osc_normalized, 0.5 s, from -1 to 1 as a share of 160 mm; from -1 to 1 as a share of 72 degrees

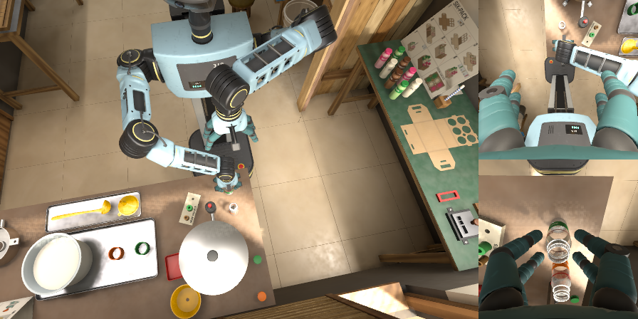R 422 1 108, 0 0 -100, -1 100 0, 42, tips 19 -29 131, 19 29 131, -19 29 131, -19 -29 131. L 411 26 547, 0 0 -100, 0 -100 0, 112, tips 19 66 131, 19 -66 131, -19 -66 131, -19 66 131. Base. Camera 724 -12 1192, -35 7 -93, 19 98 0

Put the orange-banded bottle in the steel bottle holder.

[-0.002, -0.001, -0.065, -0.001, 0.003, 0.000, 0.60, 0.000, 0.048, 0.000, 0.000, -0.054, 0.000, 0.000, -0.054, 0.000, 0.000, 0.054, 0.000, 0.000, 0.000, 0.000, 0.000, 0.000, 0.000, -1.00, 0.000, 0.000, 0.000, 0.000, 0.000, 0.000, 0.000, 0.000, 0.000, 0.000, 0.000, 0.000, 0.000, 0.000, 0.000]
